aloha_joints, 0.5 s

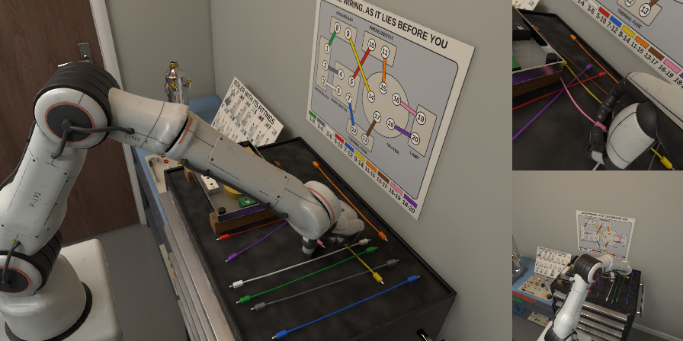R joints 22 25 102 40 49 -94, 662 -89 -4, -3 14 -99, 91 41 4, 2, tips 25 50 153, 26 84 156, 9 64 90, -14 60 80, -31 59 73. Torso joints 527. Base. Camera 238 -651 740, 34 72 -60, 91 -42 0
[0.385, 0.430, 1.787, 0.703, 0.854, -1.643, 0.02, 0.025, 0.050, 0.153, 0.026, 0.084, 0.156, 0.009, 0.064, 0.090, -0.014, 0.060, 0.080, -0.031, 0.059, 0.073, 0.527, 0.000, 0.000, 0.000]

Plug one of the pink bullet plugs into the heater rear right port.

[0.388, 0.416, 1.781, 0.681, 0.870, -1.625, 0.09, 0.024, 0.041, 0.155, 0.025, 0.087, 0.156, 0.009, 0.064, 0.099, -0.014, 0.058, 0.089, -0.031, 0.058, 0.078, 0.527, 0.000, 0.000, 0.000]
